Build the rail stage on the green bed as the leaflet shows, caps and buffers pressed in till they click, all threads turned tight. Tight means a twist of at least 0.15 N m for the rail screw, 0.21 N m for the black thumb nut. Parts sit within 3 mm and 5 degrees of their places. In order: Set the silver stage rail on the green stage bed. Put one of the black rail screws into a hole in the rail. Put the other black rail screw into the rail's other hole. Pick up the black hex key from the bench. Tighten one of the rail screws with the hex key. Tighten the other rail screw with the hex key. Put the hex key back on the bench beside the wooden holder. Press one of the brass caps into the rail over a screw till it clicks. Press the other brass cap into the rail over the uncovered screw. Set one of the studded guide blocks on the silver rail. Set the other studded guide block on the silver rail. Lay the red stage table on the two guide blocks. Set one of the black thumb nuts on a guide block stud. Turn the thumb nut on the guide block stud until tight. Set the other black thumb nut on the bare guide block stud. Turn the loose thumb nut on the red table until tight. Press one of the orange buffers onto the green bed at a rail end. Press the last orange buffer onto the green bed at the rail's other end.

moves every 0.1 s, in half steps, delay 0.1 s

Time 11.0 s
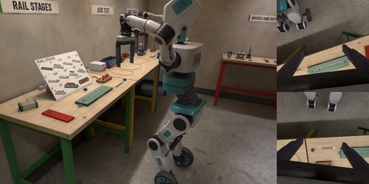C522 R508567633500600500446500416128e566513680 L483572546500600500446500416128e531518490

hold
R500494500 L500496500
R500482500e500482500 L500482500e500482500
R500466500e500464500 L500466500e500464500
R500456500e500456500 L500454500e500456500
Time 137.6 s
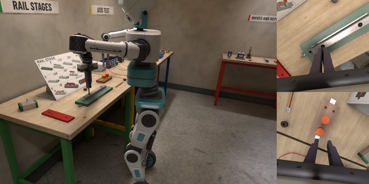C522 R430615684500600500401500510028e501536708 L420619560500600500570500571006e429534488

L502500499500394500500
L500500500500394500500
L500500500500394500500e500496500
L500500500500394500500
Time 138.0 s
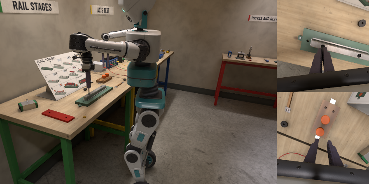C522 R430615684500600500401500510028e501537708 L420619560500600500497500600006e429533488

L500500500500394500500e501490502
L500500500500394500500
L500498500500394500500
L500500500500392500500e500494504
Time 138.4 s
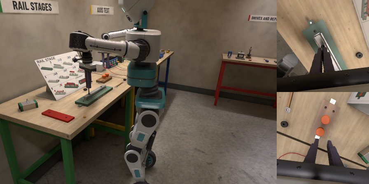C522 R430615684500600500401500510028e501536708 L420619560500600500419500558006e429532488

L500500500500392500500
L501500502500394500500e501490502
L500500500500394500500
L500500500500394500500
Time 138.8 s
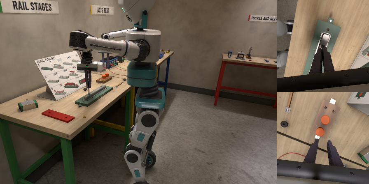C522 R430615684500600500401500510028e501536708 L420619560500600500402500481006e429530489

L500500500500394500500e501490502
L500500500500394500500
L500498500502392499500
L500500500502392499500e503490501
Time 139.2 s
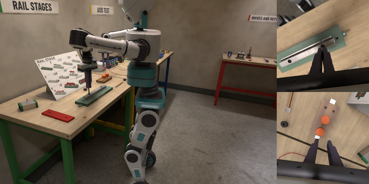C522 R430615684500600500401500510028e501536708 L420619560500600500446500416006e429529490

L500500500500394500500
L500500500500394500500
L500500500500394500500e500490506
L500500500500394500500
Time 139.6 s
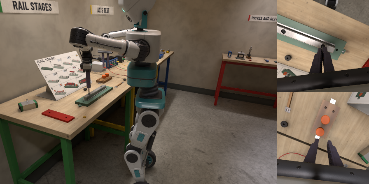C522 R430615684500600500401500510028e501537708 L420619560500600500525500403006e430527490

L500500500500400500500
L500500500502438499500
hold
L500500500500496500500
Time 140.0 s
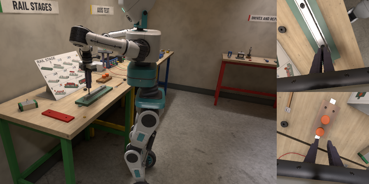C522 R430615684500600500401500510028e501536708 L420620560500600500580500440006e430526491

hold
hold
hold
L500502500
L500508500
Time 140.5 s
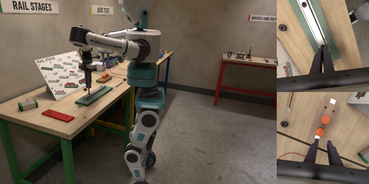C522 R430615684500600500401500510028e501536708 L420620560500600500581500441006e430526491

L500514500500508500500e498502505
L500510500500544500500e499502503
L500502500500580500500e499506498
L500502500500598500500
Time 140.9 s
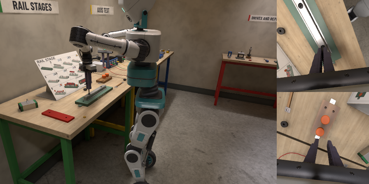C522 R430615684500600500401500510028e501536708 L420621560500600500572500430006e430526491

L500502500500602500500
L499502498500600500500e499506498
L499502498500600500500
L499502498500602500500
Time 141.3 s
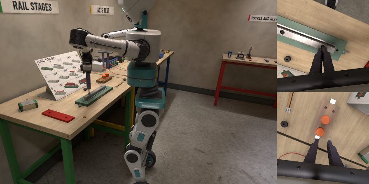C522 R430615684500600500401500510028e501536708 L420621560500600500504500400006e429528490

L500502500500602500500e499506498
L500502500498600501500
L500502500498600501500
L499502498500602500500e500506496
